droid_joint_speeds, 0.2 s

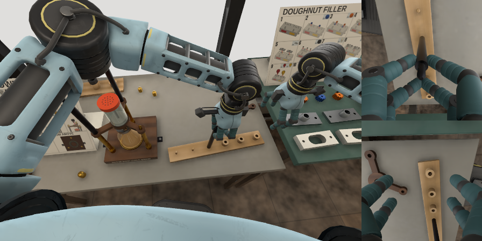R joints 78 62 -83 105 -97 87 32, 465 -279 153, 0 0 -100, -98 -20 0, 75, tips 19 -46 131, 19 45 131, -19 46 131, -19 -46 131. L joints 102 -3 -110 88 -77 70 97, 382 -96 152, 0 0 -100, 99 17 0, 10, tips 18 13 130, 19 -13 130, -19 -6 127, -19 5 128. Torso joints 674. Base. Camera 122 5 619, 52 6 -85, 11 -99 0

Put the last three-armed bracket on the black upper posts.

[0.00, 0.00, 0.00, 0.00, 0.00, 0.00, 0.00, 0.33, 0.000, 0.000, 0.000, 0.000, 0.000, 0.000, 0.000, 0.000, 0.000, 0.000, 0.000, 0.000, 0.04, 0.02, 0.04, 0.02, 0.03, 0.04, 0.00, 1.00, 0.000, 0.000, 0.000, 0.000, 0.005, -0.001, 0.000, 0.000, 0.000, 0.000, 0.000, 0.000, 0.000, 0.000, 0.000, 0.00]
